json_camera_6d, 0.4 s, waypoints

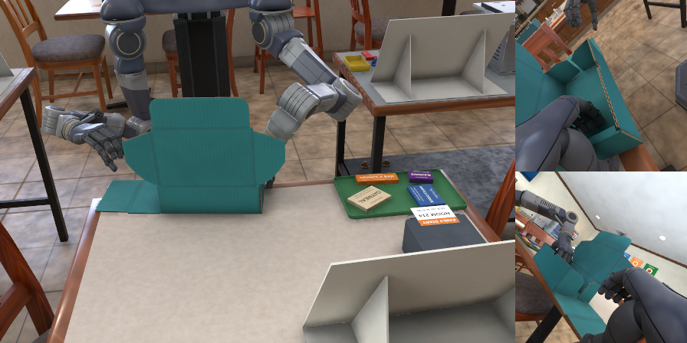R -351 -31 1316, 61 79 -9, 49 -46 -74, 61, tips 15 9 125, 21 85 125, 4 85 126, -13 86 122, -27 88 109. L -7 32 1259, 8 87 50, 99 -10 2, 54, tips 15 -13 124, 21 -81 125, 4 -81 125, -13 -82 121, -27 -84 109. Base. Camera 1428, -4 -87 -50
{"right": {"position": [-0.351, -0.031, 1.316], "rotation": [0.625, -0.409, 0.665, 0.490, -0.458, -0.742], "gripper": 0.061, "thumb": [0.015, 0.009, 0.125], "index": [0.021, 0.085, 0.125], "middle": [0.004, 0.085, 0.126], "ring": [-0.013, 0.086, 0.122], "little": [-0.027, 0.088, 0.109]}, "left": {"position": [-0.007, 0.032, 1.259], "rotation": [-0.064, -0.491, 0.869, 0.995, -0.101, 0.016], "gripper": 0.054, "thumb": [0.015, -0.013, 0.124], "index": [0.021, -0.081, 0.125], "middle": [0.004, -0.081, 0.125], "ring": [-0.013, -0.082, 0.121], "little": [-0.027, -0.084, 0.109]}, "base": [0.000, 0.000, 0.000]}

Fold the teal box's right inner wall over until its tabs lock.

{"right": {"position": [-0.334, 0.023, 1.310], "rotation": [0.624, -0.411, 0.665, 0.495, -0.451, -0.743], "gripper": 0.061, "thumb": [0.015, 0.009, 0.125], "index": [0.021, 0.085, 0.125], "middle": [0.004, 0.085, 0.126], "ring": [-0.013, 0.086, 0.122], "little": [-0.027, 0.087, 0.109]}, "left": {"position": [-0.005, 0.040, 1.264], "rotation": [-0.061, -0.494, 0.867, 0.992, -0.123, 0.001], "gripper": 0.056, "thumb": [0.015, -0.013, 0.124], "index": [0.022, -0.083, 0.126], "middle": [0.004, -0.084, 0.126], "ring": [-0.013, -0.082, 0.121], "little": [-0.027, -0.084, 0.109]}, "base": [0.000, 0.000, 0.000]}
